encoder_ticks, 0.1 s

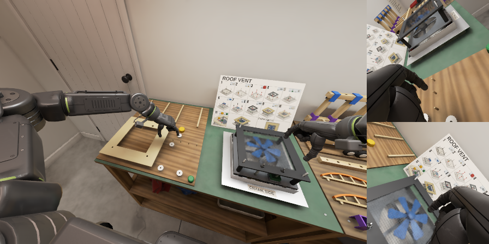R joints 115 78 -98 131 84 -69 36, 436 -247 240, 0 0 -100, 94 34 -1, 46, tips 13 -1 104, 13 79 106, 5 37 62, -8 34 56, -17 33 50. L joints 108 61 -119 109 120 -42 -40, 477 183 117, -1 -4 -100, -32 95 -3, 47, tips 13 1 104, 13 -79 105, 6 -37 62, -8 -34 55, -18 -33 50. Torso joints 726. Base. Camera 133 22 542, 71 19 -68, 26 -97 0
3361,2937,937,3535,3008,1262,2454,46,13,-1,104,13,79,106,5,37,62,-8,34,56,-17,33,50,3279,2737,689,3286,3410,1574,1598,47,13,1,104,13,-79,105,6,-37,62,-8,-34,55,-18,-33,50,726,0,0,2048

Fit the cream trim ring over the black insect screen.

3361,2937,936,3535,3007,1263,2454,46,13,-1,104,13,79,105,5,37,62,-8,34,56,-17,33,50,3213,2755,746,3153,3525,1393,1266,46,13,1,104,13,-79,105,6,-37,62,-8,-34,56,-18,-33,49,726,0,0,2048
